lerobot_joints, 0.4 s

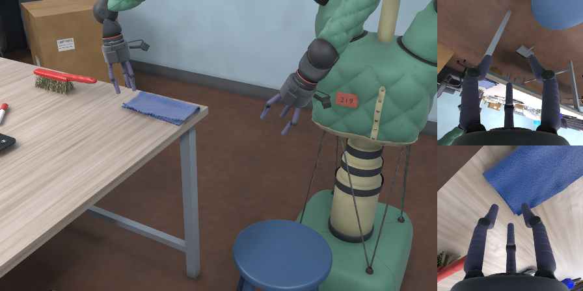R joints 56 52 5 47 -5 69 -54, 404 -707 808, 0 21 -98, 3 98 21, 47. L joints -30 31 47 86 28 13 -27, 390 -185 807, 0 -45 -89, 50 77 -39, 71. Torso joints 199. Camera 1494 237 1417, -75 -42 -51, -48 88 0
{"right_j1.pos": 56.5, "right_j2.pos": 52.1, "right_j3.pos": 4.8, "right_j4.pos": 46.7, "right_j5.pos": -4.6, "right_j6.pos": 69.3, "right_j7.pos": -53.5, "right_grip.pos": 46, "left_j1.pos": -30.4, "left_j2.pos": 31.4, "left_j3.pos": 47.5, "left_j4.pos": 86.1, "left_j5.pos": 28.4, "left_j6.pos": 12.8, "left_j7.pos": -27.4, "left_grip.pos": 70, "t1.pos": 199.4}

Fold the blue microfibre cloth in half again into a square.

{"right_j1.pos": 57.5, "right_j2.pos": 53.9, "right_j3.pos": 6.8, "right_j4.pos": 47.5, "right_j5.pos": -4.2, "right_j6.pos": 64.7, "right_j7.pos": -51.9, "right_grip.pos": 30, "left_j1.pos": -30.4, "left_j2.pos": 31.4, "left_j3.pos": 47.4, "left_j4.pos": 86.2, "left_j5.pos": 28.2, "left_j6.pos": 12.8, "left_j7.pos": -27.3, "left_grip.pos": 70, "t1.pos": 199.3}
